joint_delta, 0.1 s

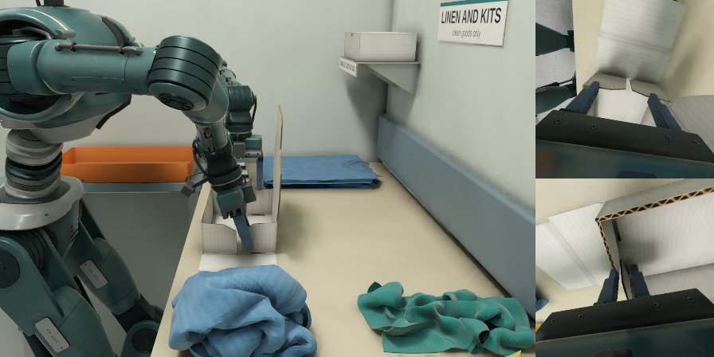R joints 93 31 -125 117 -124 61 -79, 406 -117 36, 30 0 -95, 1 100 1, 22. L joints 77 36 -94 113 76 -83 -15, 387 109 81, 0 -1 -100, 100 -4 0, 85. Torso joints 413. Base. Camera 410 -1098 455, 4 96 -28, 100 -4 0

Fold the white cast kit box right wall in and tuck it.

R547521525519600507440500 L491498494492494507501501 B500500500
